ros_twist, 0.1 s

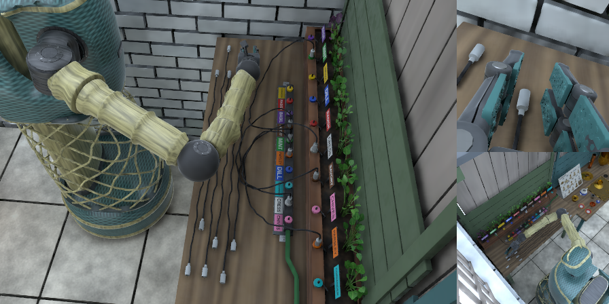R 652 188 69, 0 91 -43, 100 -1 -1, 31. Base. Camera 649 -1117 1246, -3 57 -82, 100 6 0

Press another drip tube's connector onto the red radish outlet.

twist: {linear: {x: 0.006, y: 0.037, z: -0.097}, angular: {x: 0.00, y: 0.00, z: 0.00}}
gripper: {position: 0.027}
cmd_vel: {linear: {x: 0.000, y: 0.000}, angular: {z: 0.00}}
